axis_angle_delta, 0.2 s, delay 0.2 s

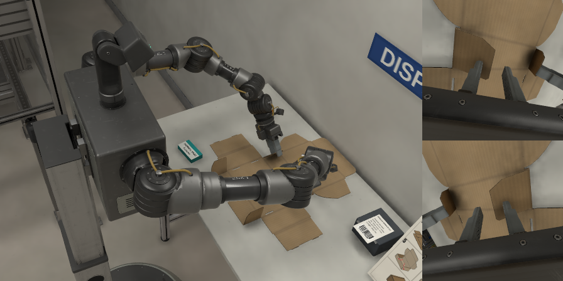R 673 -92 951, 13 49 -86, 5 -87 -48, 36. L 663 61 952, 19 -47 -86, 5 -87 49, 36. Base. Camera -132 -946 2260, 32 63 -71, 91 -42 4

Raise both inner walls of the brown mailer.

right position: -5.4 -7.2 3.1; rotation: -0.96 0.24 0.12 15.3; gripper: 7.8
left position: -6.3 6.4 3.1; rotation: 0.92 0.37 -0.12 15.5; gripper: 7.9
base: 0.0 0.0 0.0
